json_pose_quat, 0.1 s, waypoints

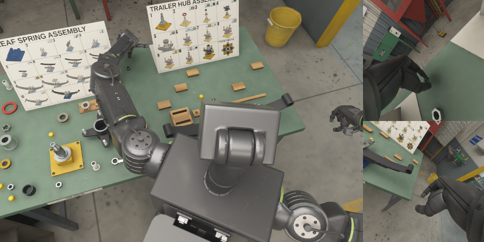R 452 -309 231, 0 0 -100, 91 42 0, 13, tips 13 22 104, 13 57 105, 6 37 62, -9 34 55, -18 33 50. L 607 581 31, -7 8 -99, -78 -63 0, 6, tips 13 -25 105, 13 -50 107, 6 -37 56, -8 -34 50, -18 -34 45. Base. Camera -135 33 988, 46 16 -88, 38 -93 3
{"right": {"position": [0.452, -0.309, 0.231], "rotation": [0.001, 0.538, 0.843, 0.001], "gripper": 0.013, "thumb": [0.013, 0.022, 0.104], "index": [0.013, 0.057, 0.105], "middle": [0.006, 0.037, 0.062], "ring": [-0.009, 0.034, 0.055], "little": [-0.018, 0.033, 0.050]}, "left": {"position": [0.607, 0.581, 0.031], "rotation": [0.022, -0.902, 0.429, 0.047], "gripper": 0.006, "thumb": [0.013, -0.025, 0.105], "index": [0.013, -0.050, 0.107], "middle": [0.006, -0.037, 0.056], "ring": [-0.008, -0.034, 0.050], "little": [-0.018, -0.034, 0.045]}, "base": [0.000, 0.000, 0.000]}

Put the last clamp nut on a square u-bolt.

{"right": {"position": [0.452, -0.308, 0.231], "rotation": [-0.002, 0.538, 0.843, 0.001], "middle": [0.006, 0.037, 0.061], "ring": [-0.009, 0.035, 0.054], "little": [-0.017, 0.032, 0.050]}, "left": {"position": [0.591, 0.565, 0.055], "gripper": 0.000, "thumb": [0.014, -0.034, 0.103], "index": [0.014, -0.042, 0.104], "little": [-0.018, -0.034, 0.046]}}
